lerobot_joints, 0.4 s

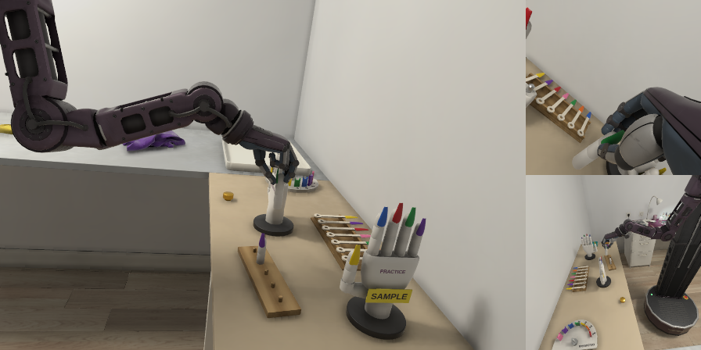R joints -13 10 83 104 16 -54 -1, 103 -637 184, 8 -33 -94, 22 -91 34, 10, tips 13 29 104, 20 50 105, 5 52 105, -9 35 47, -18 35 43. Torso joints 814. Base. Camera -592 -642 424, 94 5 -33, 9 -99 12
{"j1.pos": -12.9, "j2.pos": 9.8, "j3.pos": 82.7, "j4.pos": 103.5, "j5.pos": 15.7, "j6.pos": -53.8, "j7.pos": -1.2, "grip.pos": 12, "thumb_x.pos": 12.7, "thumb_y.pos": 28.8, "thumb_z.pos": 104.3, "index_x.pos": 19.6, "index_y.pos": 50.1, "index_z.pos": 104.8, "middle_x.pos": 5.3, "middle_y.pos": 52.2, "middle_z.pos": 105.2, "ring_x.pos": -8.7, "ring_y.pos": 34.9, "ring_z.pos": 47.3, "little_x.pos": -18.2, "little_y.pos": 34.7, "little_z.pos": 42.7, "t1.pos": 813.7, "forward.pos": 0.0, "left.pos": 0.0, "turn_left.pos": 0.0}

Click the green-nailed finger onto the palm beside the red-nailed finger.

{"j1.pos": -6.5, "j2.pos": 16.6, "j3.pos": 74.2, "j4.pos": 105.6, "j5.pos": 11.2, "j6.pos": -63.4, "j7.pos": 1.0, "grip.pos": 0, "thumb_x.pos": 13.7, "thumb_y.pos": 37.7, "thumb_z.pos": 101.9, "index_x.pos": 19.5, "index_y.pos": 47.4, "index_z.pos": 103.5, "middle_x.pos": 5.1, "middle_y.pos": 47.0, "middle_z.pos": 103.3, "ring_x.pos": -8.9, "ring_y.pos": 35.1, "ring_z.pos": 47.0, "little_x.pos": -17.6, "little_y.pos": 34.0, "little_z.pos": 43.2, "t1.pos": 813.7, "forward.pos": 0.0, "left.pos": 0.2, "turn_left.pos": 0.0}
